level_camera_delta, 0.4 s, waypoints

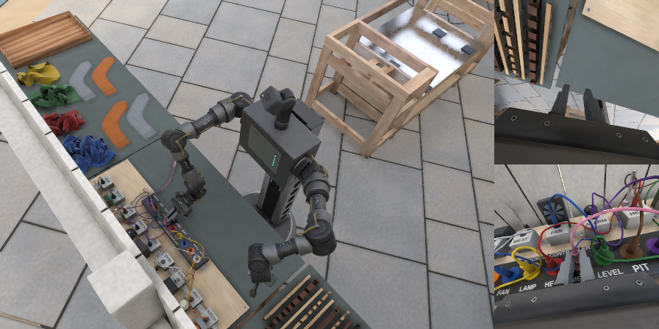R -242 1674 773, -67 45 -59, -66 0 75, 12. L 221 1502 454, 22 94 26, -76 0 65, 27. Base. Camera 1745, 8 83 56, 100 -9 0

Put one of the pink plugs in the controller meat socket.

R500519501503500498488 L499500500 B500500500
